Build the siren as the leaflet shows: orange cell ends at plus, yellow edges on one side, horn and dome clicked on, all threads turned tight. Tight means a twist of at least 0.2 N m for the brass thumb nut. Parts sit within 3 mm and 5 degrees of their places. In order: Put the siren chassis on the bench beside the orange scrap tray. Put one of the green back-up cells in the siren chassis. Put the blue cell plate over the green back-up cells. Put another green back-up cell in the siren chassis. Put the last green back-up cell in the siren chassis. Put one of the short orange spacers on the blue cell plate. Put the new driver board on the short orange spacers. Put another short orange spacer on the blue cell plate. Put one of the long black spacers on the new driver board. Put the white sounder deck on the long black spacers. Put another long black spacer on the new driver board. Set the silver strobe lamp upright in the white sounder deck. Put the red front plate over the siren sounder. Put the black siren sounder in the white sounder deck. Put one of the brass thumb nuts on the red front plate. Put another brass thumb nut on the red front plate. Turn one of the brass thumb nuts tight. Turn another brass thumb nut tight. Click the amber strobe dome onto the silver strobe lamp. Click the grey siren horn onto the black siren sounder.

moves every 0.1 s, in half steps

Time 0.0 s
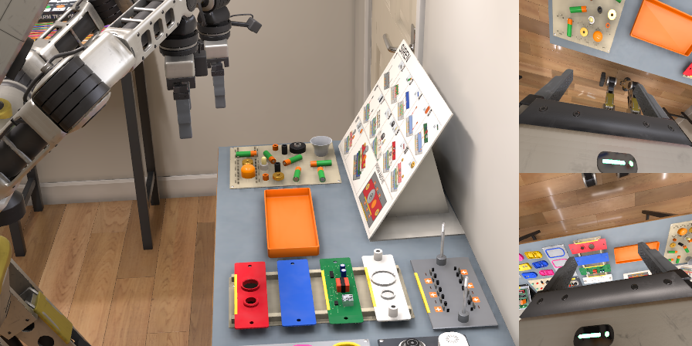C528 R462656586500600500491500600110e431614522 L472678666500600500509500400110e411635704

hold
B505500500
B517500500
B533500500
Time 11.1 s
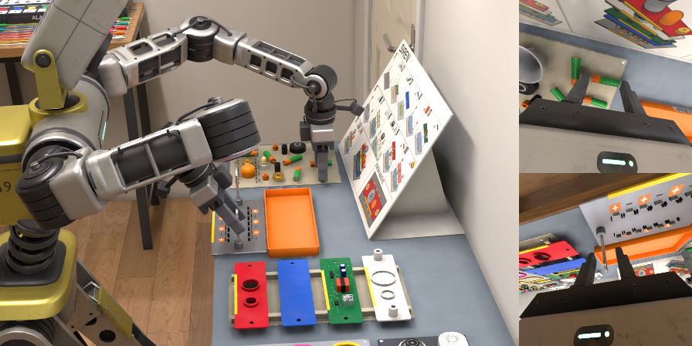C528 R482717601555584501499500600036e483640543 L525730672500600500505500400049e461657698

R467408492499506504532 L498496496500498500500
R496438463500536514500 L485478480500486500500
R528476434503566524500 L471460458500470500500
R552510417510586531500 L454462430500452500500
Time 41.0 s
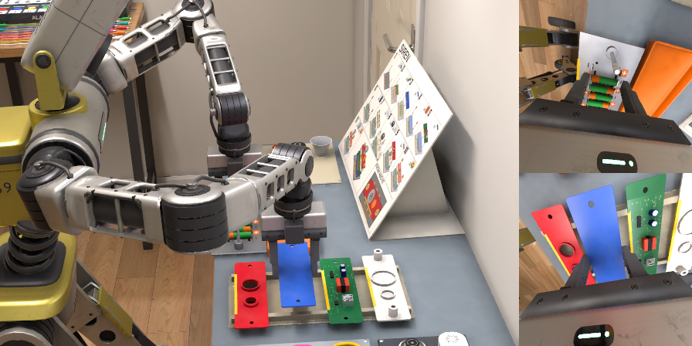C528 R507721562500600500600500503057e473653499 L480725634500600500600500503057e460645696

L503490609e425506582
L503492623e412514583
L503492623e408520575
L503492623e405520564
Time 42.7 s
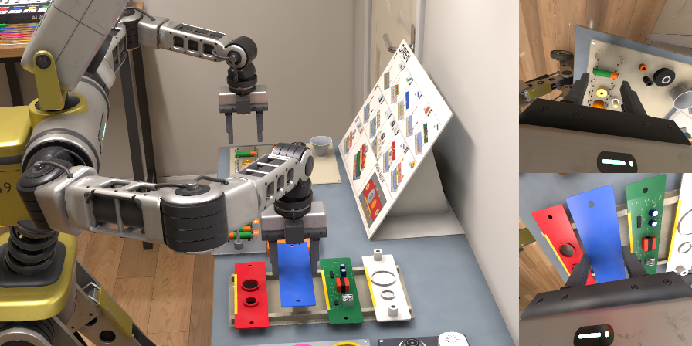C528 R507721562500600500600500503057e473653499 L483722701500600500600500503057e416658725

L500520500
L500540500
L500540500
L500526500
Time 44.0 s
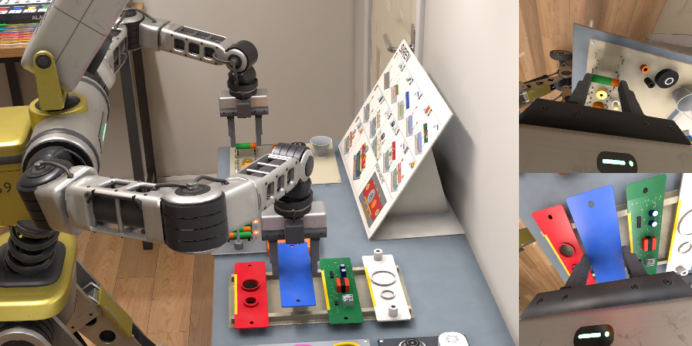C528 R507721562500600500600500503057e473653499 L483722700500600500600500503049e416658726

L498420414e531464490
L498434390e547456484
L496446378e556452478
L495452376e565450469
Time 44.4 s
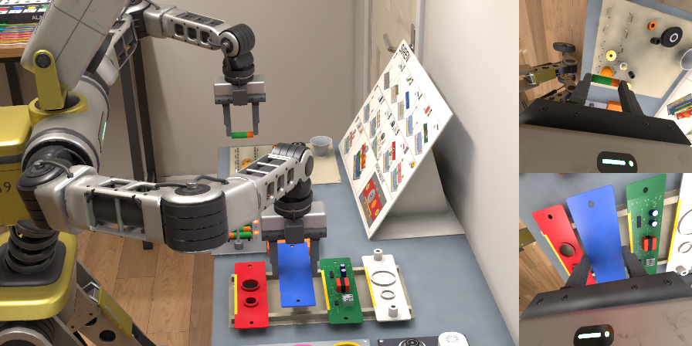C528 R507721562500600500600500503057e473653499 L482707679500600500600500503049e425650722

L496452374e571448459
L496454374e574446449
L496464374e575446440
L497492377e576456431
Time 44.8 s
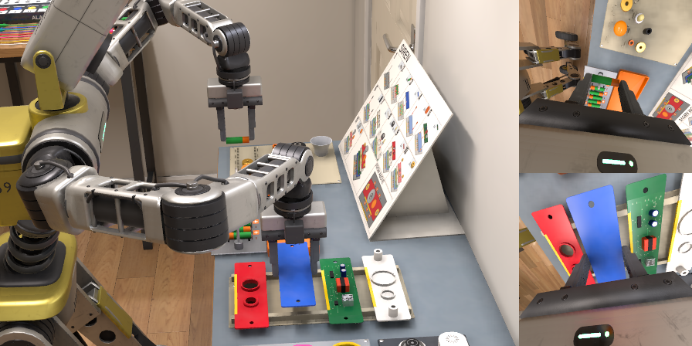C528 R507721562500600500600500503057e473653499 L480698652500600500600500503049e440638711

L497526387
L499572427
L500604468
L500600493
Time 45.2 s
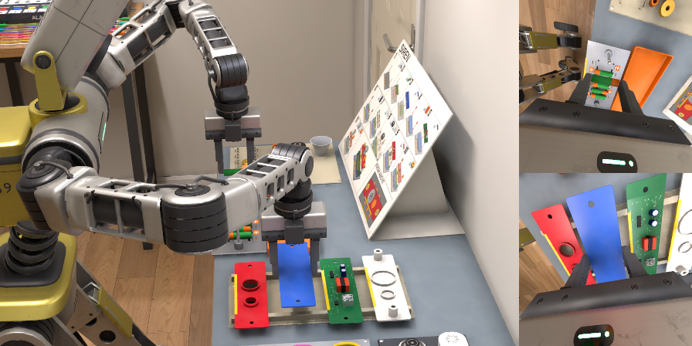C528 R507721562500600500600500503057e473653499 L480710635499600500600501503049e453639700

L501574498e519528494
L501544498
L500524500
hold
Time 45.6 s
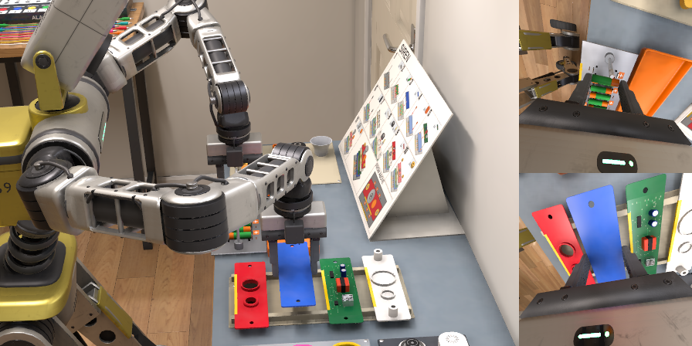C528 R507721562500600500600500503057e473653499 L480721635500600500600500503049e456643699

L500502500
hold
hold
L500516500
L499530502
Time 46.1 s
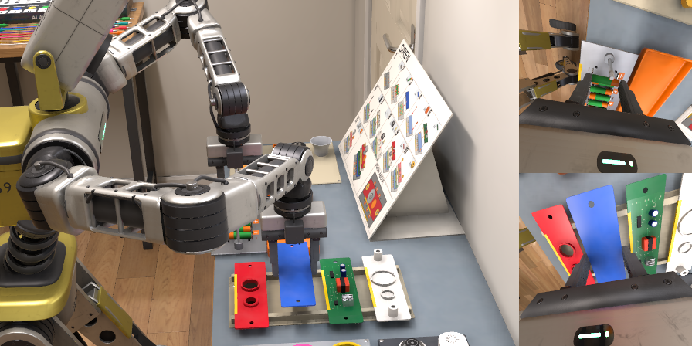C528 R507721562500600500600500503057e473653499 L480723635500600500600500503049e457644699

L499534502
L500526500
L500518500
hold
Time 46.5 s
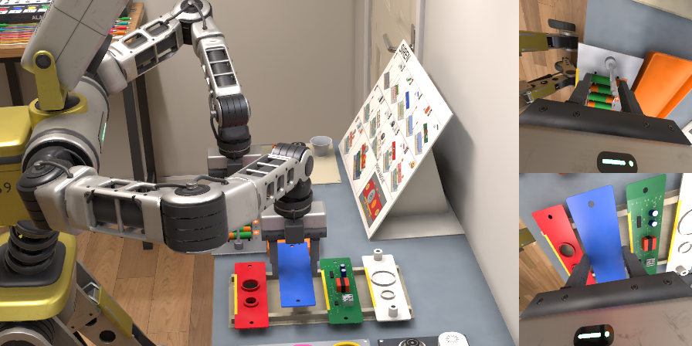C528 R507721562500600500600500503057e473653499 L480729635500600500600500503049e458647699

L500502500
hold
hold
L500502500500500500510
L500502500500500500508
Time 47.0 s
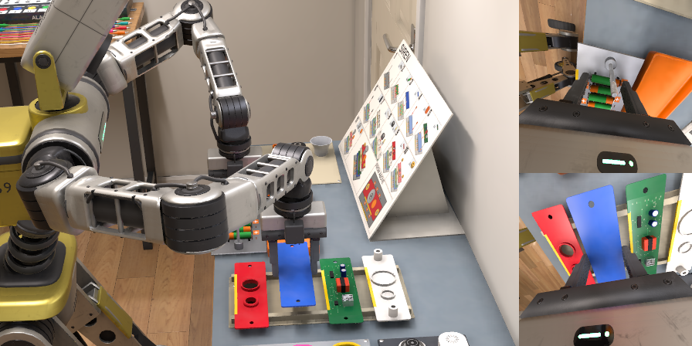C528 R507721562500600500600500503057e473653499 L480729635500600500600500503059e458647699

hold
hold
R493492517 L500492500
R479480549 L500478500
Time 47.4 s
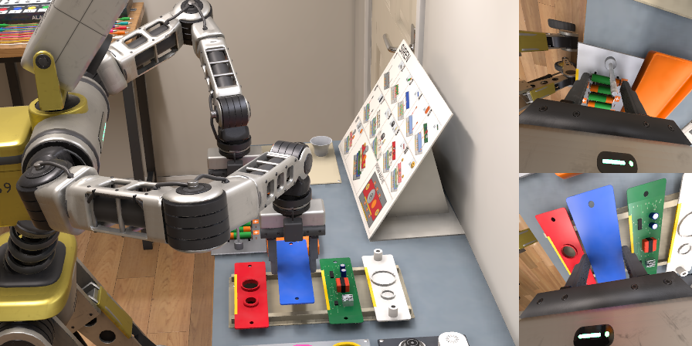C528 R506719564500600500600500503057e473653500 L480728635499600500600501503057e458647699

R463466579e524470550 L508474517500520500500
R455458598 L517480546500556500500
R451454607 L526488569498582499500
R452456610 L529492578500594500500e455508544
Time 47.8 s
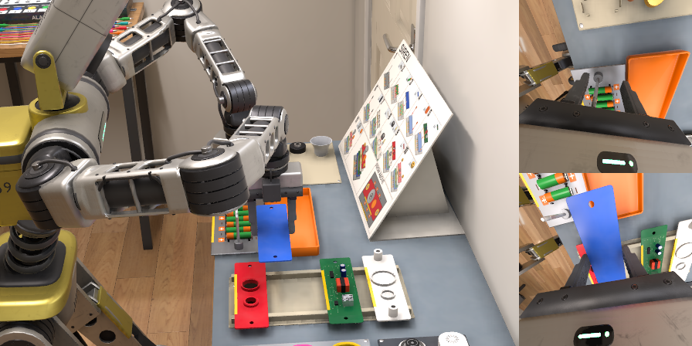C528 R497711585500600500600500503057e479647514 L484724646500600499592500461057e452647705

R450464611 L529494578501598498500e457506538
R448474612 L529492578501600498500e460512533
R448484612 L529492578500598500464e464512528
R452492610 L529492575500594500500
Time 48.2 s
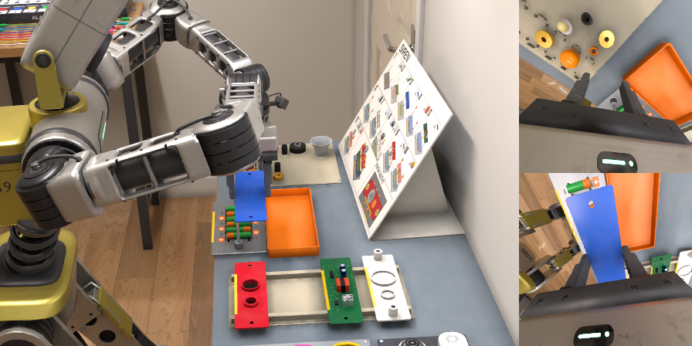C528 R486706610500600500600500503057e483642535 L490723662500600499544499410039e444649713

R457498594 L525494563500580500500
R467500570 L517496546500560500500
R480500544 L510498528501538498500
R490498525 L506498516501522498500
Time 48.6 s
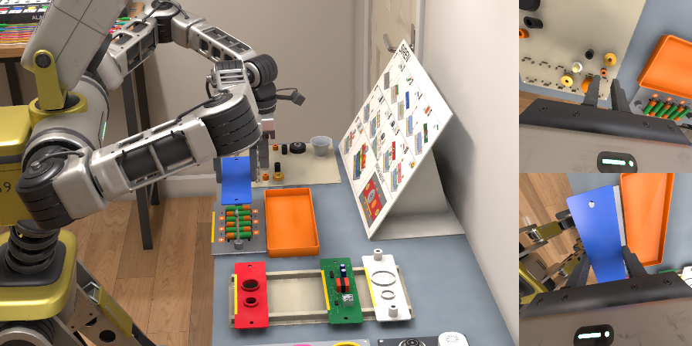C528 R480706623500600500600500503057e483642551 L494722671500600499507499400021e439651716

R495502511 L504500508502512501500
R498508503
R500514500
R500512500
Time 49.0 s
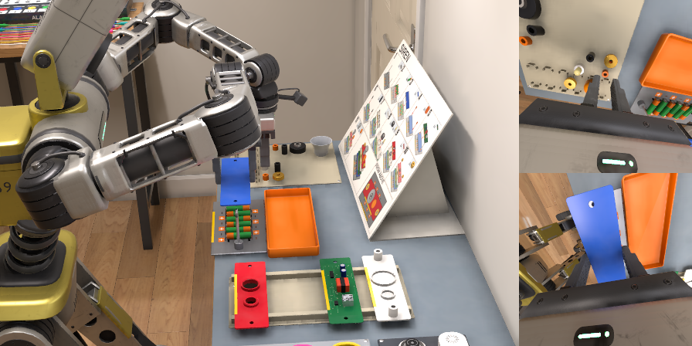C528 R480707624500600500600500503057e483643553 L494722672499600500503500400021e440651716

R500508500
R500506500
hold
hold
hold
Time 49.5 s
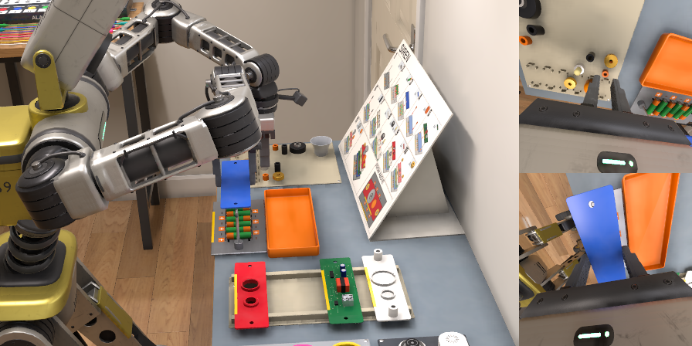C528 R480708624500600500600500503057e483644553 L494722672499600500503500400021e440651716

R500504500498500499500
R501510498
R501520498
R500526500
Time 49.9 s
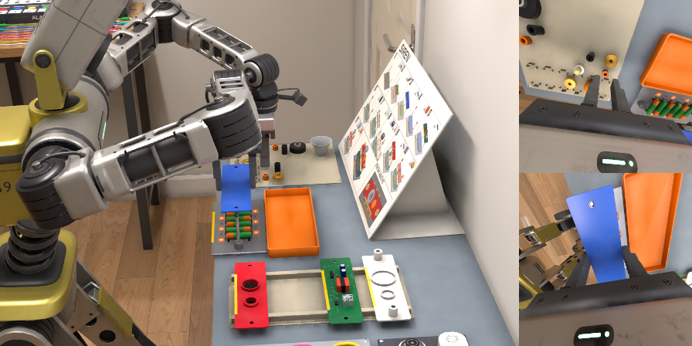C528 R480711624500600499600500503057e483644553 L494722671499600500503500400021e440651716

R500528500
R500524500
R500514500
R500506500
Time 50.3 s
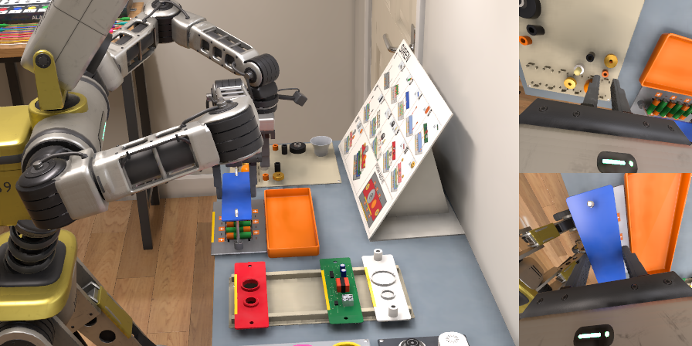C528 R480716624500600499600500503057e484647554 L494722671499600500503500400021e440651716

hold
hold
hold
R500524500
R500548500
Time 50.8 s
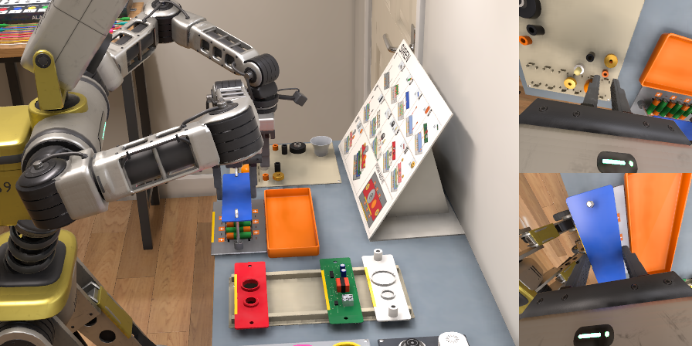C528 R480717624501600499600499503057e484648554 L494722671499600500503500400021e440651716

R500554500
R500546500502500501500
R500532500
R500520500 L500504500
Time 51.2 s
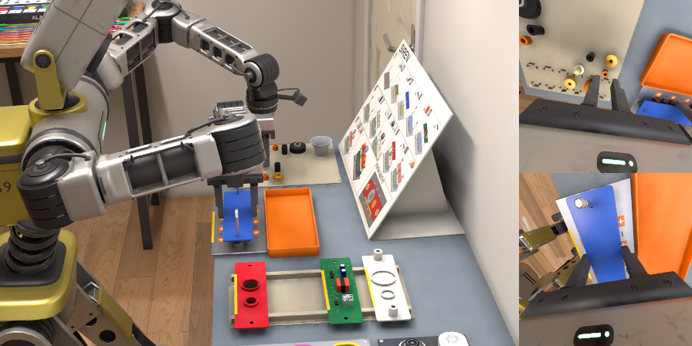C528 R480727624500600500600500503057e485653555 L494722671499600500503500400021e440651716

R500510500 L499524502
R500506500500500500511 L499544502
L500544500
R500498500 L500530500
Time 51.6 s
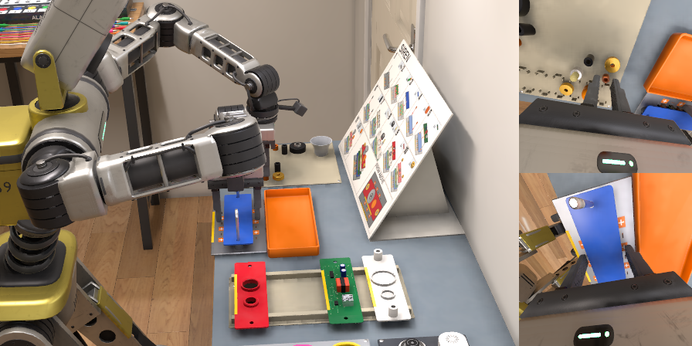C528 R480729624500600500600500503068e485654555 L494729672499600500503500400021e441654716

R500480500 L500516500
R506462495 L502508501501500498487
R539466464e502476458
R573482429 L500498500e497492501
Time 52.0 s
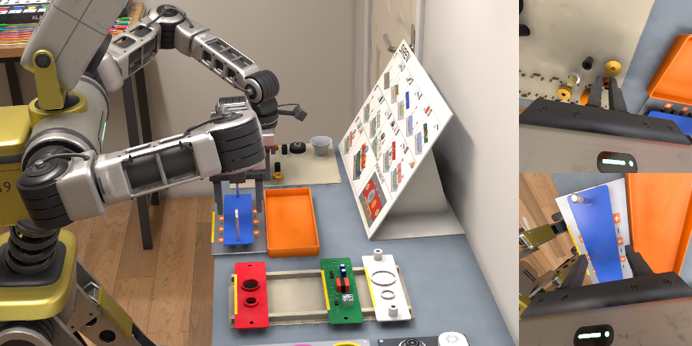C528 R483723621500600500600500503068e485651551 L494731672500600500503500400013e441655716

R590492407 L501484498
R589492401 L500470490
R584492398 L491460453500500500504
R579492394 L484456409
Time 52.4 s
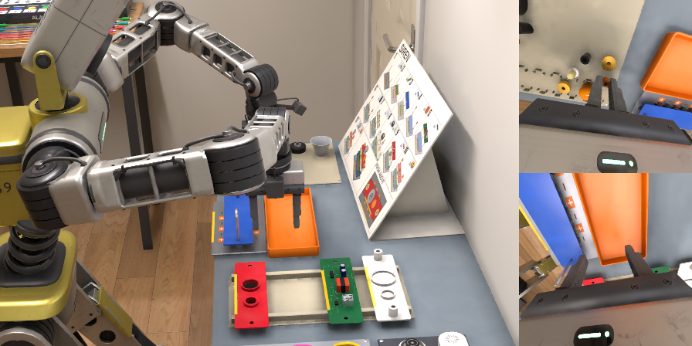C528 R501722600500600500600500503068e485651532 L493726668500600500503500400013e442652715

R577492391 L480452384e552466456
R576492389 L479452379e556460446
R573492393 L479452379e557460437
R569492399 L479452379497500501500e556462429
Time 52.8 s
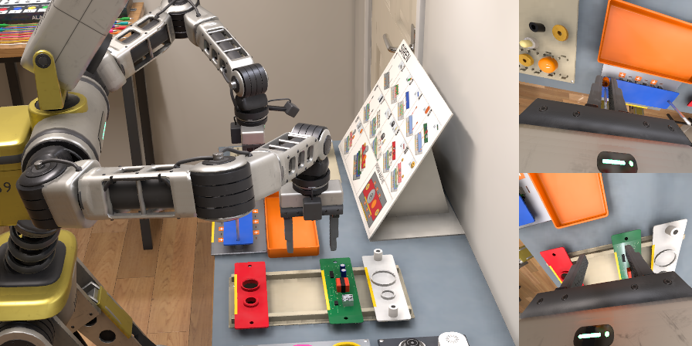C528 R517720577500600500600500503068e481652516 L489715643500600501503501400013e453644703

R555494419 L479454379e553462420
R540496442 L479454379
R525498466 L479454382
R514498483 L482454388
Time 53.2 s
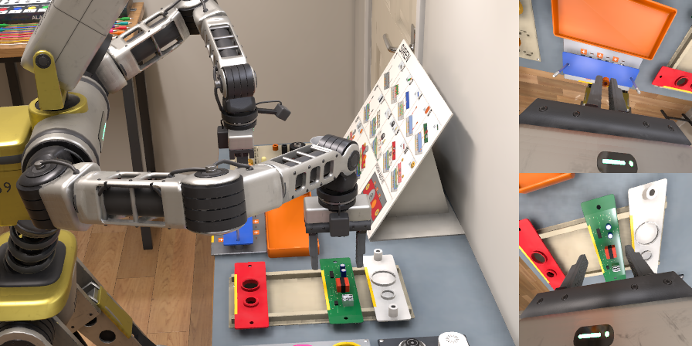C528 R526719563500600500600500503068e479653510 L484705617500600500503500400013e464636685

R505500493 L484466409
R501500498 L488478436e512480443
L494488462
L497496479
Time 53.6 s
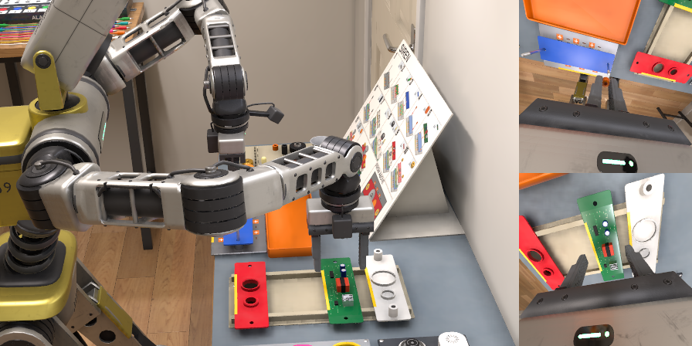C528 R527719562500600500600500503068e479653510 L481700602500600500503500400013e467632672

L498506492
L499512497
L500512500
L501510503
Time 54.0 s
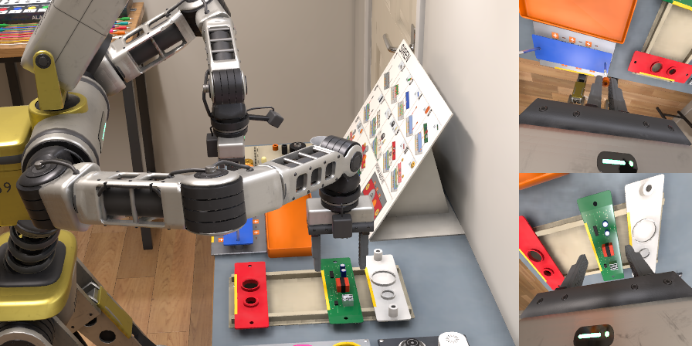C528 R527719562500600500600500503068e479653510 L481702601500600499503499400013e468633671

L501508503
L500506500
hold
hold
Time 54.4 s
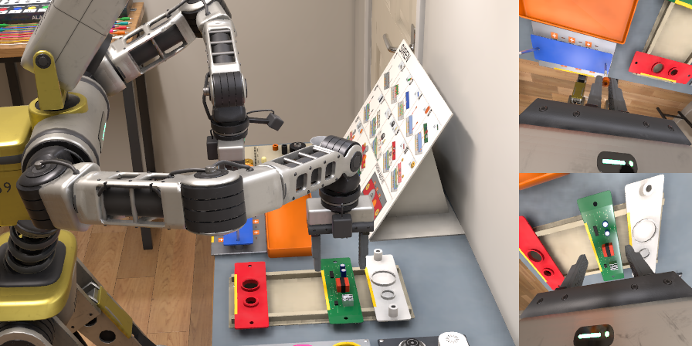C528 R527719562500600500600500503068e479653510 L480703601500600500503500400013e468634671

hold
L502510501
L502522501
L500532500
L501536498
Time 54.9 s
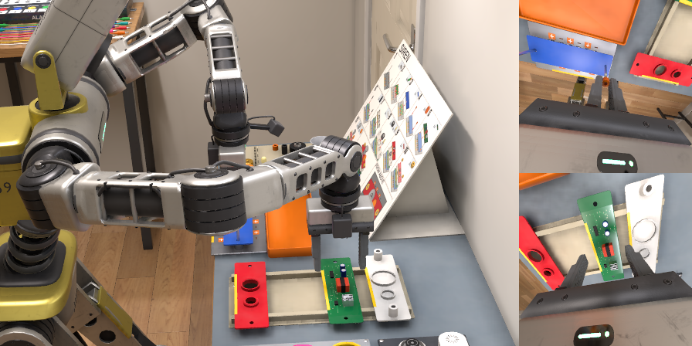C528 R527719562500600500600500503068e479653510 L481707601500600499503499400013e469635670

L500536500
L500532500
L500520500
hold
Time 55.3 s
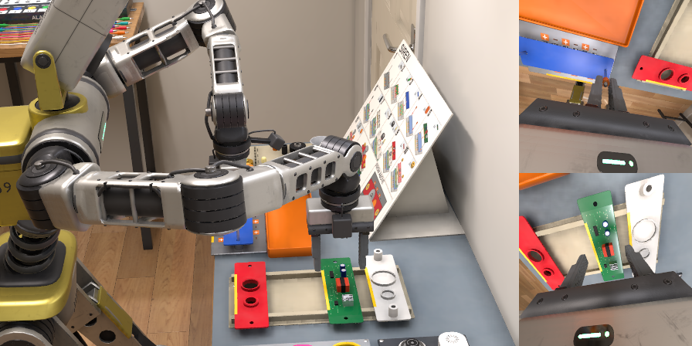C528 R527719562500600500600500503068e479653510 L481713601500600500503500400013e470639670

L500502500
hold
hold
R500520500 L500524500
R500540500 L500546500
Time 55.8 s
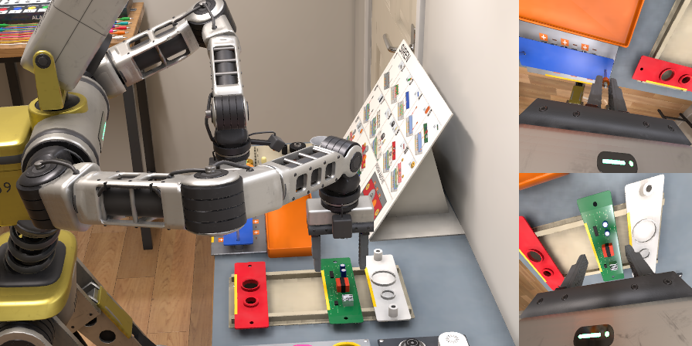C528 R527720562500600500600500503068e479654510 L481715601500600499503499400013e471640669

R500548500 L500550500
R500542500 L500542500
R500530500 L500530500e505508493
R500520500 L500520500
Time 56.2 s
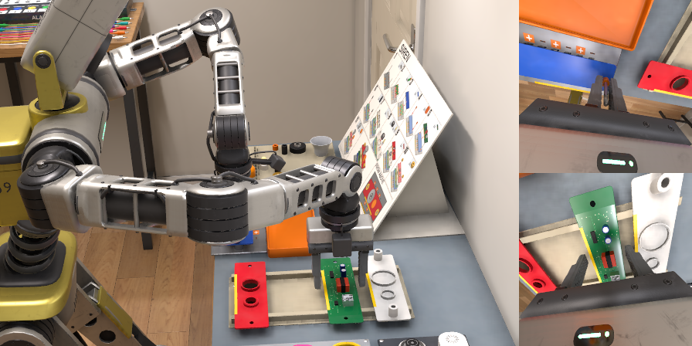C528 R527729562500600500600500503068e480658510 L481725601500600500503500400013e473644668

R500510500 L500510500
R500506500500500500482 L500506500500500500510
L500502500500500500508
hold
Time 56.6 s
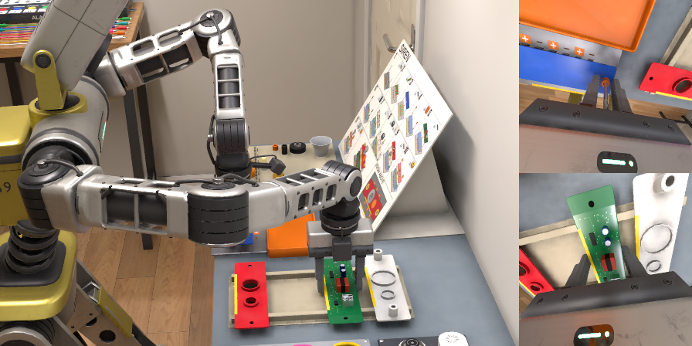C528 R527730562500600500600500503057e480658510 L481726601500600500503500400023e473644668

hold
R500496500 L500492500
R500476500 L500458500
R500456500 L500418500
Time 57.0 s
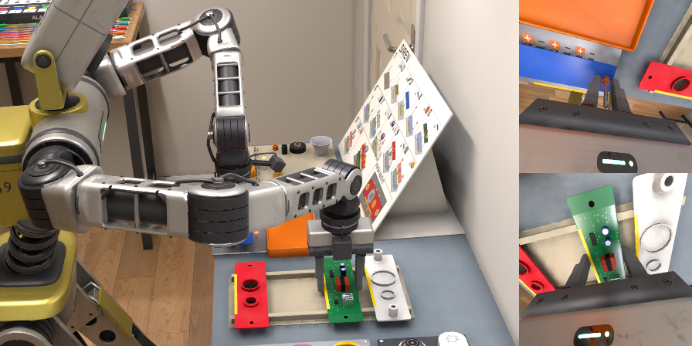C528 R527729562500600500600500503057e479658510 L481723601500600500503500400021e472643668

R500456500 L500386500
R500466500 L502380508500496500500
R500478500e497484501 L508420552502480501500e465460551
R500486500 L517472599502460501500e457482584
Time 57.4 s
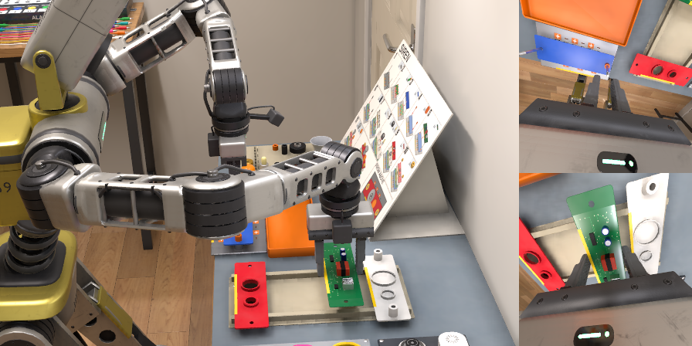C528 R527721562500600500600500503057e479654510 L482701605500600500509500400021e466633675

R501494503 L519500624500450500500e451500600
L521502626500448500500e445508598
L520502623500448500500e441512590
L519506624502448501500e439518582
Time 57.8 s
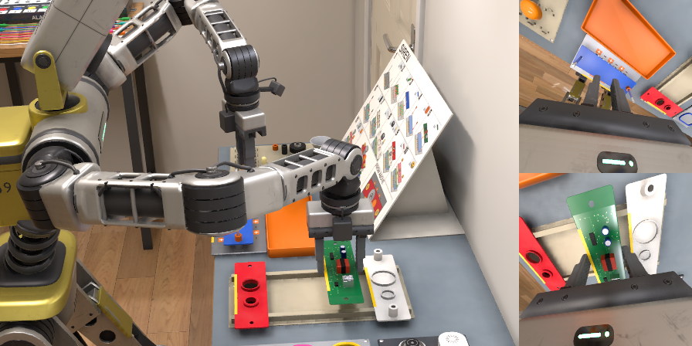C528 R527720562500600500600500503057e479653510 L486701631500600499545499411021e455634696

L519512624502448501500e440522573
L520520623502448501500e440526566
L520528620500450500500
L521532618500450500500
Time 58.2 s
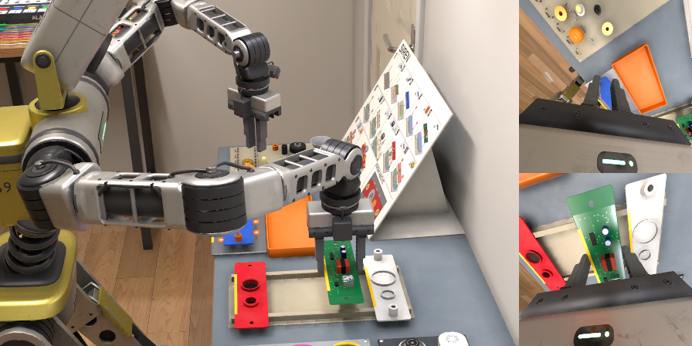C528 R527720562500600500600500503057e479653510 L491705657500600499575499434021e442640710

L520532620502450501500
L520532620502450501500
L520534620501450498500e460524526
L519534617501450498500
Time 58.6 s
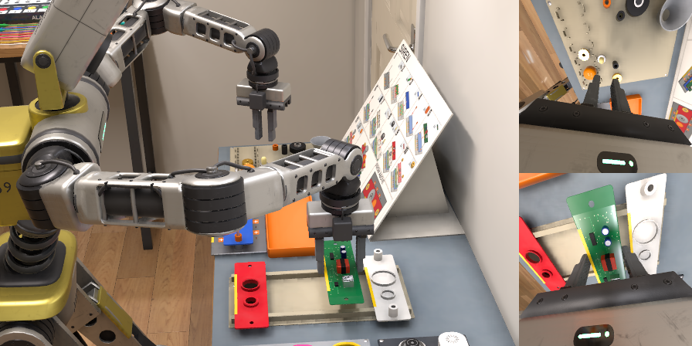C528 R527720562500600500600500503057e479653510 L495712683500600499594500466021e433647718

L520532613503454499500
L518532605502456501500e487534513
L512530581500466500500e494528508
L507528553500478500500
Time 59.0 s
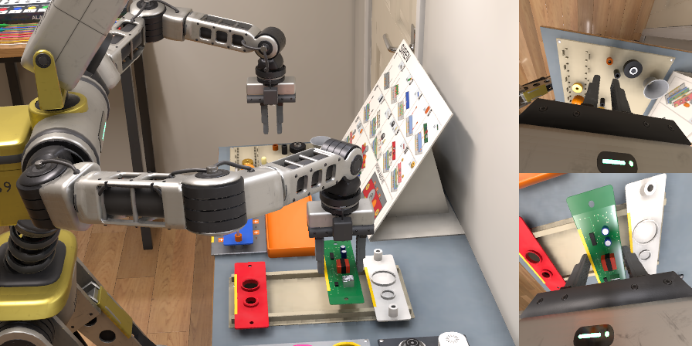C528 R527720562500600500600500503057e479653510 L499719705499600499600501497021e430653721

L505520528501490498500
L504512512501494498500
L502506504
hold
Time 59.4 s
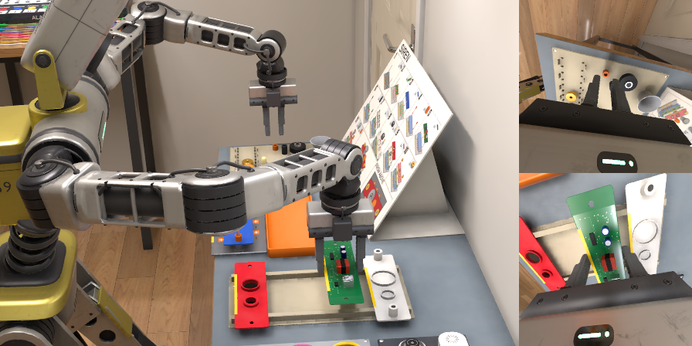C528 R527720562500600500600500503057e479653510 L500722709500600499600500503021e430654721

hold
hold
hold
L500522500
L500544500
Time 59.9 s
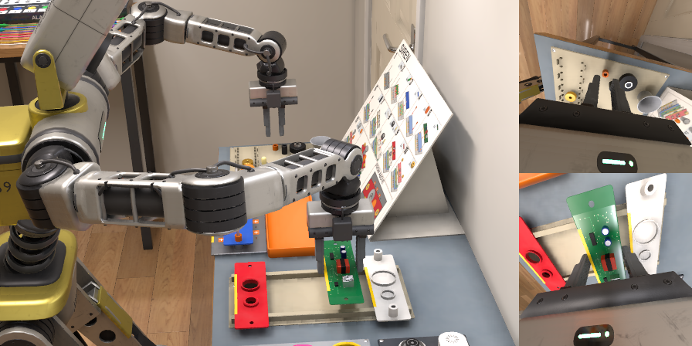C528 R527720562500600500600500503057e479653510 L500723709500600499600500503021e430654721

L499546502
L500530500
L500516500
L500506500500502500487
